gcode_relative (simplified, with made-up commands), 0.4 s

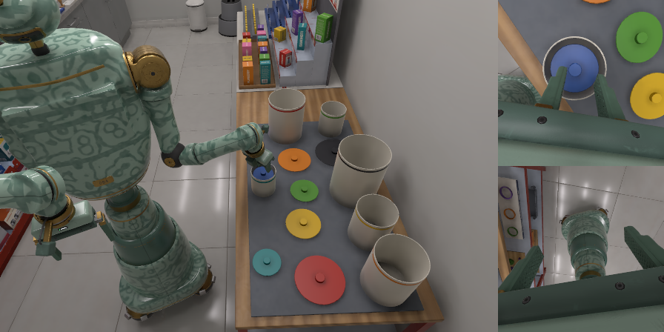R 409 -40 348, 0 0 -100, 0 -100 0, 110. L 192 530 151, -15 31 -94, 91 42 0, 38. Base. Camera 904 196 982, -64 25 -72, 40 92 -4

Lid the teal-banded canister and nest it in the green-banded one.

T2 G91 G1 X59.5 Y-25.4 Z8.6 A0.1 B-0.3 C-15.8 S38.0
